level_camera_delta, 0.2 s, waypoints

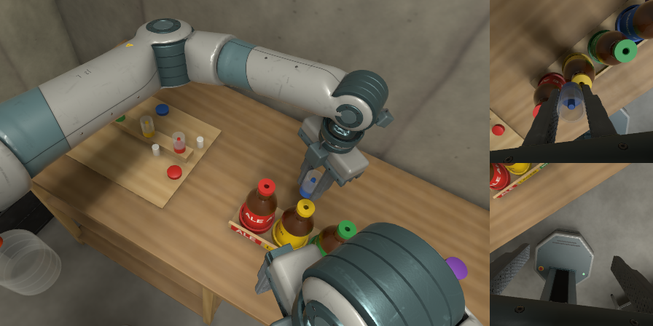R 100 460 41, 0 100 0, 37 0 -93, 128. L 200 599 343, -1 100 0, 51 0 -86, 34. Base. Camera 848, 9 83 55, 99 -10 0

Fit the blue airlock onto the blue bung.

R500500500500500500500 L557498463500500499490 B500500500
